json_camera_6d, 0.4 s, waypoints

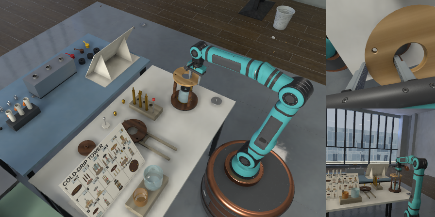R 198 -181 1625, -3 66 75, -75 -51 42, 58. Base. Camera 1340, 2 -66 -75
{"arm": {"position": [0.198, -0.181, 1.625], "rotation": [-0.660, 0.551, -0.511, -0.751, -0.507, 0.423], "gripper": 0.058}, "base": [0.000, 0.000, 0.000]}

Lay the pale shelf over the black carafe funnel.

{"arm": {"position": [0.199, -0.180, 1.630], "rotation": [-0.660, 0.555, -0.507, -0.751, -0.510, 0.420], "gripper": 0.045}, "base": [0.000, 0.000, 0.000]}
